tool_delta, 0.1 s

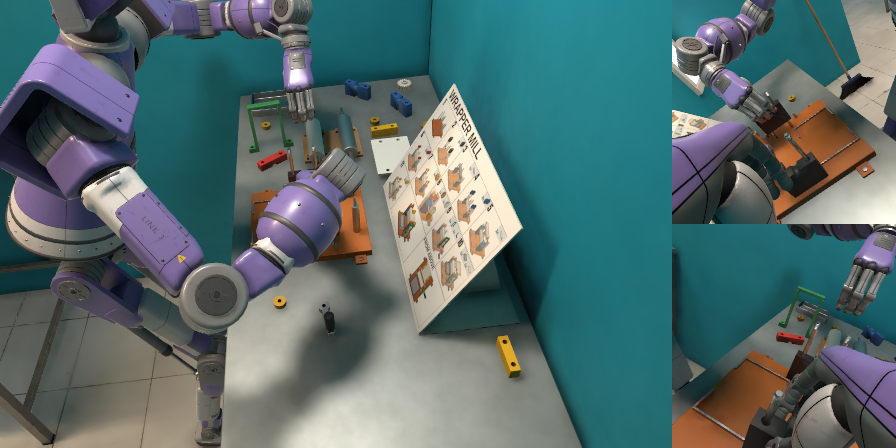R -123 767 787, -26 96 -2, -20 -3 98, 14, tips 15 31 124, 21 60 125, 4 59 125, -12 58 121. L -139 704 1063, -1 100 1, -9 -1 100, 34, tips 15 -22 124, 21 -71 125, 4 -71 125, -13 -71 121. Base. Camera 878, -5 71 70, 100 7 0

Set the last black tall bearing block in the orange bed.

R493499524500500500487t499531487i499480491m500491496r500494498 Lt500501500i500500500m500500500 B500500500
